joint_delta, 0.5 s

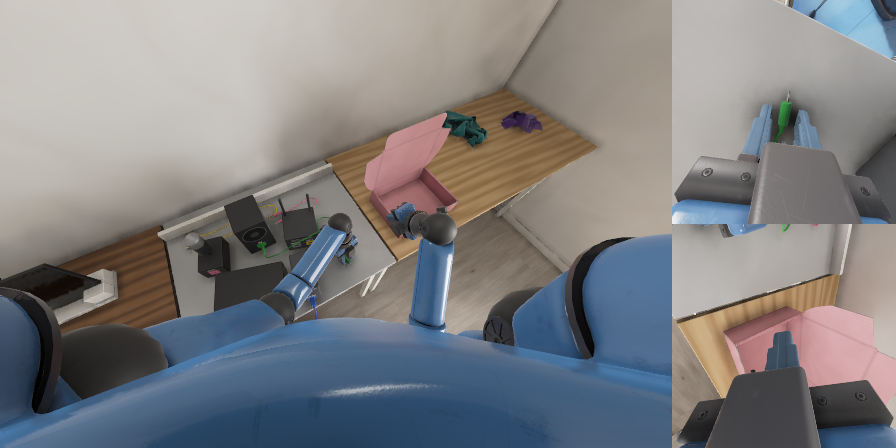R joints 10 -12 138 17 -88 -125, 457 -217 241, 63 18 -76, 64 44 63, 0. L joints -36 16 74 10 -92 -108, 413 -71 15, -14 -11 -98, -59 81 0, 30. Torso joints 732. Base. Camera 96 -6 860, 49 -4 -87, -8 -100 0

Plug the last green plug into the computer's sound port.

L500500499500501500470 B500500500
